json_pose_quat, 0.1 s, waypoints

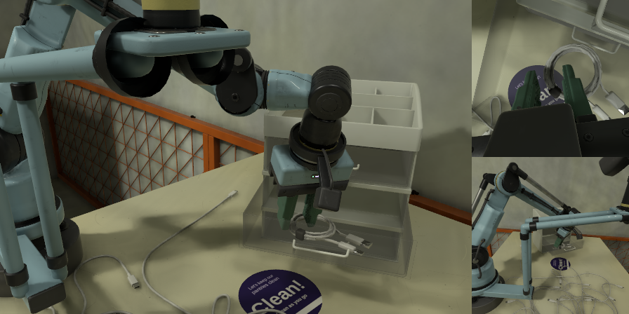R 297 -296 849, 17 30 -94, 86 -50 0, 29. Camera -121 -620 1151, 63 69 -37, 74 -67 0
{"arm": {"position": [0.297, -0.296, 0.849], "rotation": [0.088, -0.854, -0.491, -0.151], "gripper": 0.029}}

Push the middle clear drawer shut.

{"arm": {"position": [0.281, -0.311, 0.910], "rotation": [0.088, -0.852, -0.495, -0.150]}}
